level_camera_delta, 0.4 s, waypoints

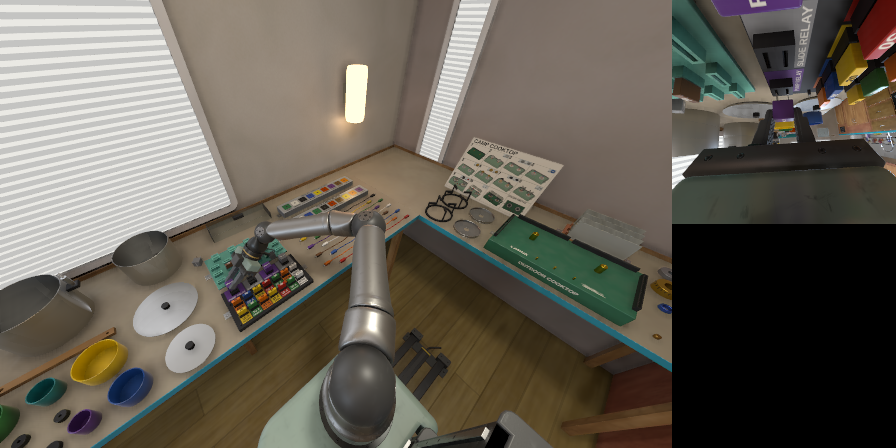R -374 699 441, -58 64 -49, 64 0 -76, 26. Base. Camera 772, 0 68 73, 100 0 0

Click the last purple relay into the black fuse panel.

R500508500500500500474
